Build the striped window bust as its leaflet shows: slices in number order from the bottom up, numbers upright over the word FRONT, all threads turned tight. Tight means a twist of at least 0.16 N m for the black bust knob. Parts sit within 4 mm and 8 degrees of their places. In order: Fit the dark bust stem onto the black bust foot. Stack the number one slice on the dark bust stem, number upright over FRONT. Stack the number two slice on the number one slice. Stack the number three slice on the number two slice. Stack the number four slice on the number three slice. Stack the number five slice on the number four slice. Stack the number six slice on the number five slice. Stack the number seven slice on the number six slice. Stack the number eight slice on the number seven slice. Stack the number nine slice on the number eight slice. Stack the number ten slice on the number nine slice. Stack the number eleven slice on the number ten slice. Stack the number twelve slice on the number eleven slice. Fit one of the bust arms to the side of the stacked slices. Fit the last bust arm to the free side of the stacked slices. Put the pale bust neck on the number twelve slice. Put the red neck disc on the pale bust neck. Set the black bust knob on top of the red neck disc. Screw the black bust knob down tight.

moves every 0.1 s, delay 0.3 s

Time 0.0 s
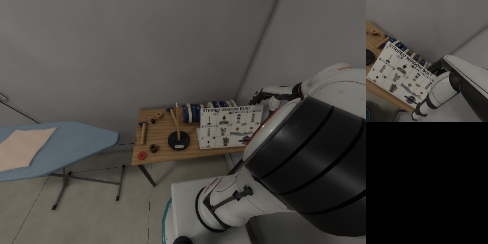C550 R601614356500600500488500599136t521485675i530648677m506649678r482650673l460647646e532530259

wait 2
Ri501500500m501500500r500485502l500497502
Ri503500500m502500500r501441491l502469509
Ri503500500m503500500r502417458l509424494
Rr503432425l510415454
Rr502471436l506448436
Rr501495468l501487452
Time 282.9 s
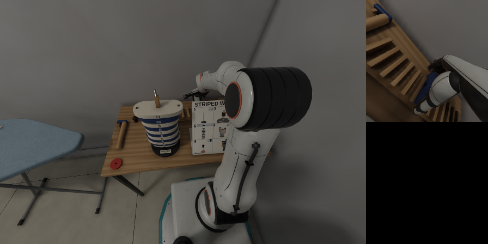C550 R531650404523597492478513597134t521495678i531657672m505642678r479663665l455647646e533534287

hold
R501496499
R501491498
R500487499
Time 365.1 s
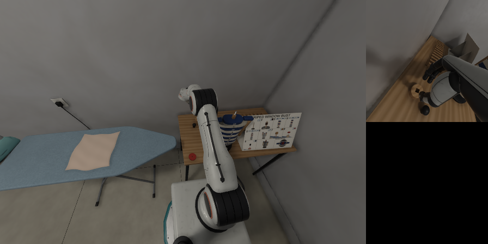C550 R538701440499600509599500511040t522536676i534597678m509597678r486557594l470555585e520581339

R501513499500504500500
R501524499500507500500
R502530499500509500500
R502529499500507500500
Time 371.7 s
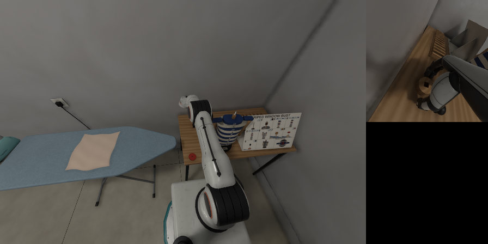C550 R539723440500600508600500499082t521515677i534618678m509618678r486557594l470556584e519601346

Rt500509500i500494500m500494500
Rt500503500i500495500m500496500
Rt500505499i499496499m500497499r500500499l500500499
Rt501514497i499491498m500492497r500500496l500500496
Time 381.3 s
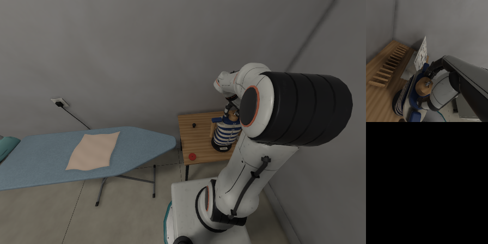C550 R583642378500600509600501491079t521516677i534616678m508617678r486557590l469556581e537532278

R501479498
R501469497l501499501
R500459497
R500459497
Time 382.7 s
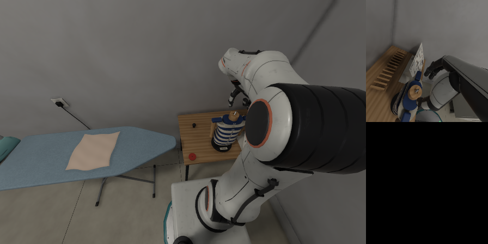C550 R583619377500600509600501491079t522516677i534616678m508617678r486557594l470555584e536531269

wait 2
Ri499502500m500498499
Rt500493501i497510501m499483494
Rt500481501i493521501m499458471
Rt500475500i493522500m500452446
Rt500478498i492520497m501469441
Rt500487497m502489461
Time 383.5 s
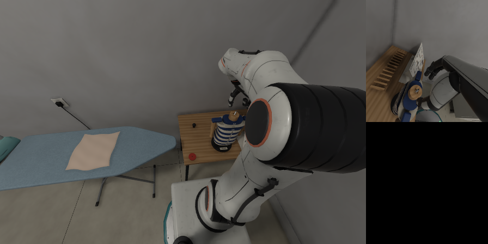C550 R583619377500600509600501491080t522514677i533620679m508611676r486557594l470555584e536531269

Ri496506498m501496487
Rm500499495
Rt500499500
R496500495500501500500t500508501i500496501
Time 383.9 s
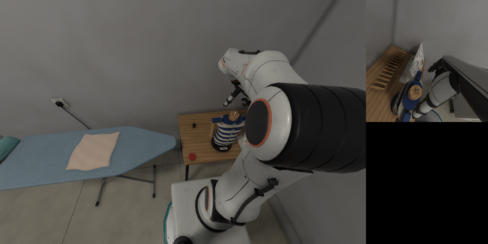C550 R583619377500600509600501491098t522486676i523647677m509563611r486557594l470555584e536531269

R487500486500504501500t500514501i500491501
R477504478500506501500t500515501i500488501
R468509473499508502500t500512500i500490500
R463516473498510503500t500513500i500490499
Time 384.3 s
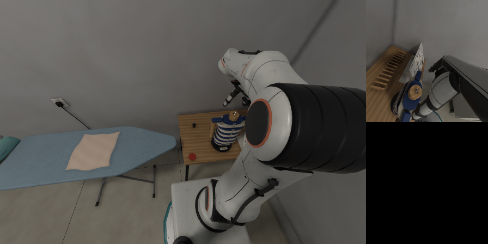C550 R582619376500600509600501491096t521487676i521645677m509562606r486557594l470555584e535531269

R461523476498510503500t500513500i500490500
R462529481498509503500t500513500i500489500
R464533484497509503500t500510498i500487500
R466537487497510503500t500509494i500489497
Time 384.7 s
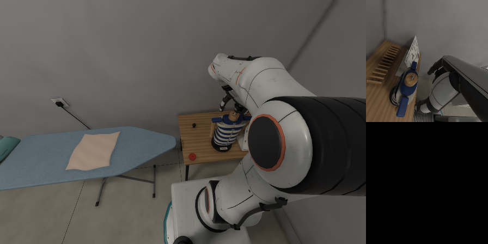C550 R569623366499600509598503479069t522506677i521630678m509562606r486557594l470555584e534530263

R468540489497510503500i500491493
R470541490497509503500t500505502i500495500m500500498r500500499l500500499
R471543491497509503500t500495505i500499498m500500499r500500501l500500501
R474544493497510502500t500497503i500498495m500500501r500500501l500500501
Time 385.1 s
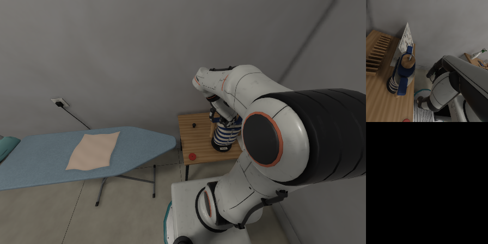C550 R553637359498600507593504465046t522521674i522614677m509562606r486557594l470555584e534531267

R476546494498510501500t500499497i500499494m500500501
R478547494498510501500t500505492r500500499
R480547495498510501500t500509499i500494500m500500498r500500498l500500498
R482548496498511501500t500498502i499500500m500501500r500500499l500500499
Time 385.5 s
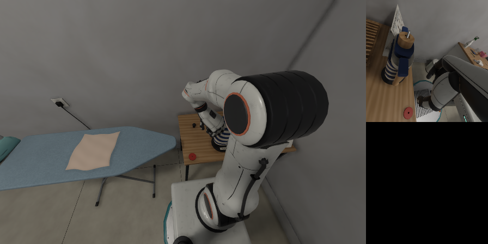C550 R541655356497600503587504451044t522520676i522608672m509562605r486557594l470555585e530533281

R483549496499511501500t500499498i500502500m500500501
R484548495499511501500t497498495m500500501r500500501l501500501
R484548495499511500500t499501495i500501500
R483548495500510500500
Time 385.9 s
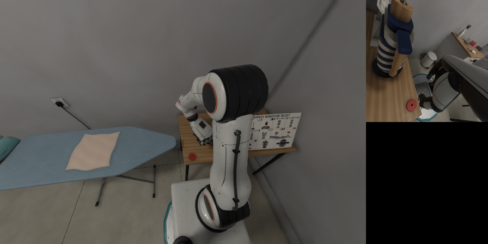C550 R532676353499600500578501438036t522526673i521605670m509562605r486557593l469555584e523539298

R482547493500510501500
R484539493500509501500
R489526495501506501500
R494514497501503501500
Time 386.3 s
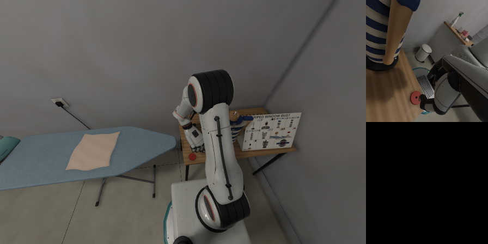C550 R525698351501600499567498426039t521525668i521608669m509562606r486557594l470555585e516551314

R498506499
R499502500
hold
hold
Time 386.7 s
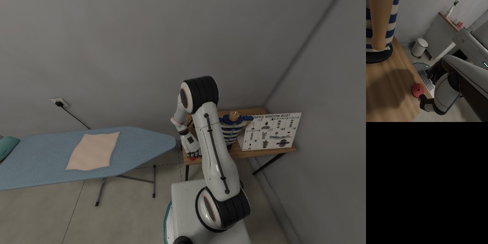C550 R519710349502600499560498420039t521525668i521608669m509562606r486557594l470555585e512559322

hold
R501507498
R501515497
R501525496
R501530497
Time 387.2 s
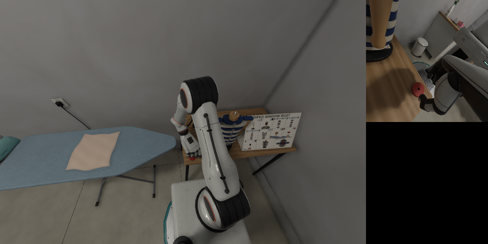C550 R519711349501600499560499420039t521525668i521608669m509562606r486557594l470555585e512559322

R502526497
R501517498
R501511498
R501508499
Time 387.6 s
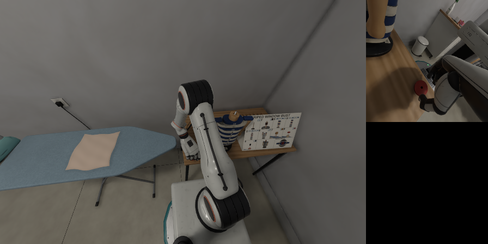C550 R519721348501600499560498420039t521525668i521608669m509562606r486557594l470555585e510566327

R501505499
hold
R501504499
Rt501499501
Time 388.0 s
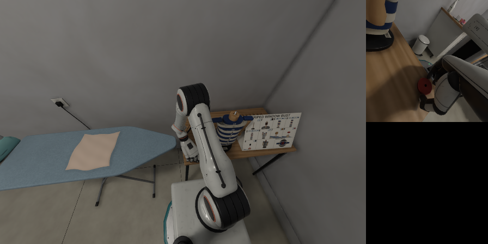C550 R519727348501600499560499420038t521526668i521608669m509562606r486557594l470555585e509570330

Rt501498501
hold
Rt501501497i501497495
R501503499t503507487i503492487
R501502498t503512488i502489489
Rt502511492i502490494
R500500499t499498503i499500500
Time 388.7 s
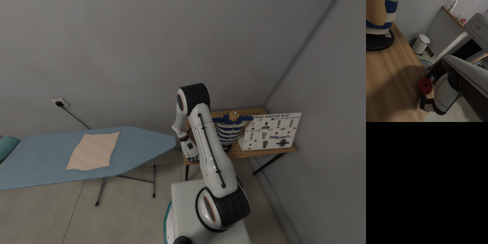C550 R519727348500600500560500420038t521526667i521607668m509562606r486557594l470555585e509570330

Rt498499502i501497499m500500498r500500498l500500498
Rt498502501i500495498m500499495r500500496l501500496
Rt500504500i501496499r500500496
Rt501505498i501496498m500500495r500500496l501501496
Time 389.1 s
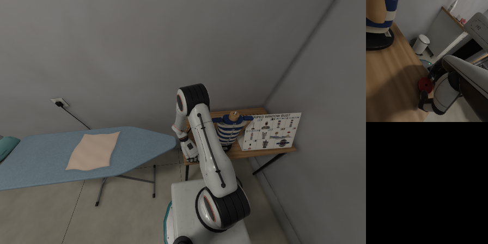C550 R519728348501600499560499420029t524532658i523602659m509562606r486557594l470555585e509571331

Rm500500495r500500496l501501496
Rr500500496
Rm500500496r500501496l500501497
Rm500500496r500501496l500501497
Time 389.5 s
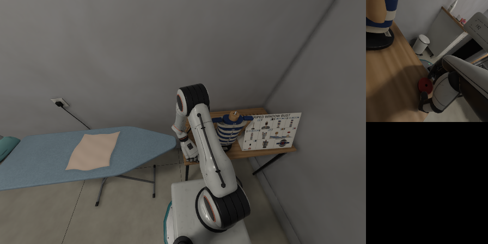C550 R519728348501600499560499420029t522531659i523601658m509561600r486557590l470556580e509571330

Rm500500496r499501496l500501497
R501498499m501501496r499501496l500501497
R501497499
R501494500m500502498r500502498l500501498
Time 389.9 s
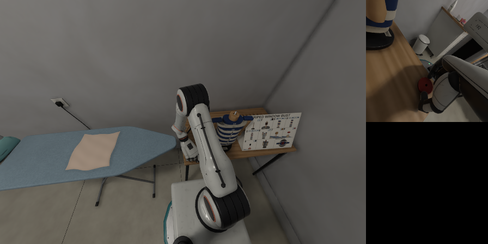C550 R519728348501600499560499420030t523531659i523601658m509562594r487557584l470557576e509571331

R501491500
R501485499
R501478498m500501499r499502499
R502471500500499501500
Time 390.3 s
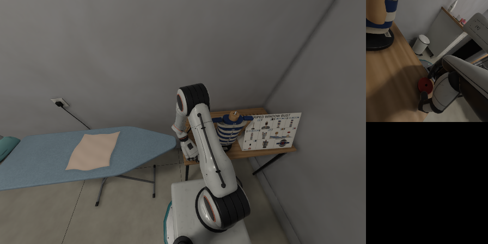C550 R519727348501600499560499420030t523531659i523601658m509563590r486558580l469559573e509570330

R506466501500496501500
R514461503499490501500
R521458503498486501500
R524457501498483502500
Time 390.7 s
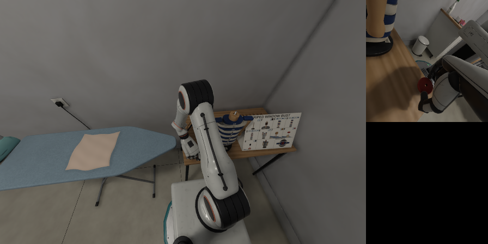C550 R520718348500600499560499420031t523531659i523601658m509564589r486561579l469559572e511563325

R526457499498482502500
R526457497498482501500
R526457497498482501500
R525457497498482500500
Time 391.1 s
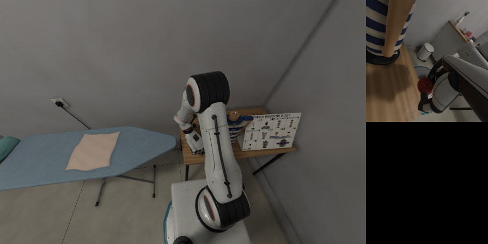C550 R527701349497600497574501433031t523531659i523601658m509564589r485561579l469559572e518550314

R525457497498482500500
R525456499499482500500
R525455501500482499500
R525454503501481499500
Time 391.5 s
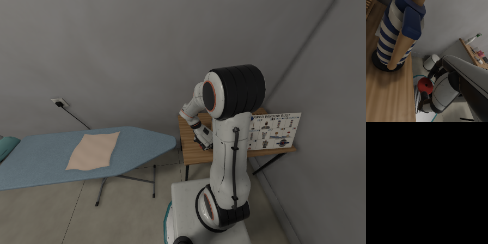C550 R538682348494600494590503456031t523531659i523601658m509564589r485561579l469559572e526538296

R525454504502482499500
R524454505503482498500
R524454507503482497500
R524457509503482497500
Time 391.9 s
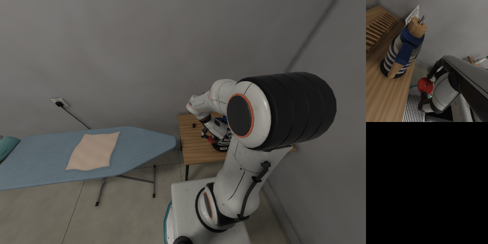C550 R548662348494599492598505482031t523531659i523601658m509564589r485561579l469559572e532531274

R524459510503482497500
R523463512503482497500
R522468513503483497500
R522475517503482497500
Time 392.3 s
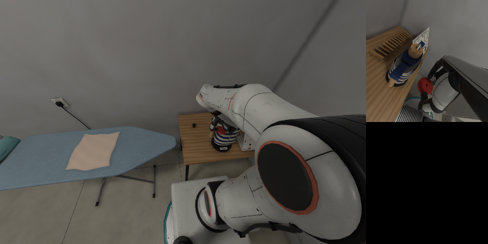C550 R559643351497600495599504510031t523531659i523601658m509564589r485561579l469559572e535531254

R522483519503482498500
R521493521502483499500
R520499522502484499500
R516501517502488499500
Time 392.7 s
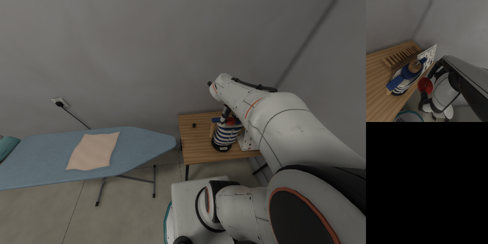C550 R569629357500600498593500537031t523531659i523601658m509564589r485561579l469559572e534532243

R510501510502493499500
R505499505
R502500502501499500500
R500500501
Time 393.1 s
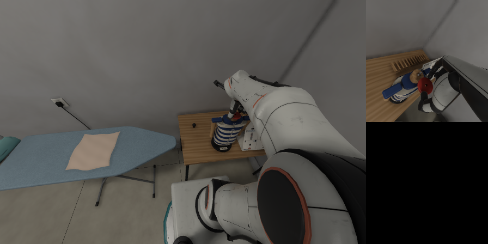C550 R577628366501600499582500557031t523531659i523601658m509564589r485561579l469559572e531531246

hold
hold
hold
hold
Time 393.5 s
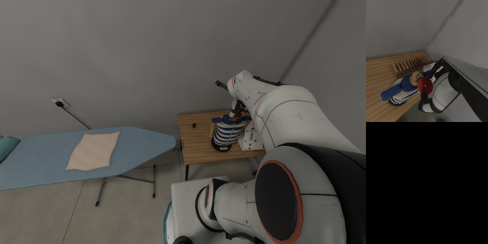C550 R578628367501600500580499559031t523531659i523601658m509564589r485561579l469559572e531531247

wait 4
R501500502
R503500506
R506501511500500501500
R508502516500500502500
R509503519500500503500
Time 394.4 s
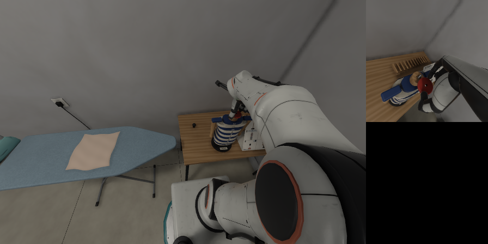C550 R578628368501600501580499559031t523531659i523601658m509564589r485561579l469559572e531531248

R509503519501500503500
R508505515501500502500
R506507510
R502507505
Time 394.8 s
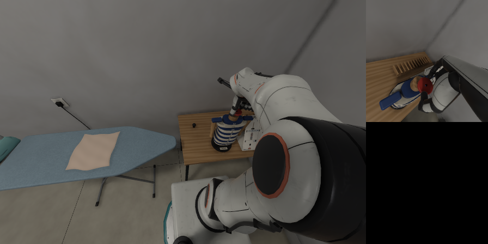C550 R581629374498600500580502559031t523531659i523601658m509564589r485561579l469559572e533530256

R500505501501500500500
R499503499
hold
R500502499
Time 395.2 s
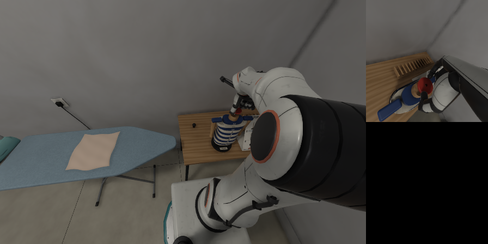C550 R584632379495600500580504559031t523531659i523601658m509564589r485561579l469559572e535530262

R501500498
R501500499
R501500500
hold
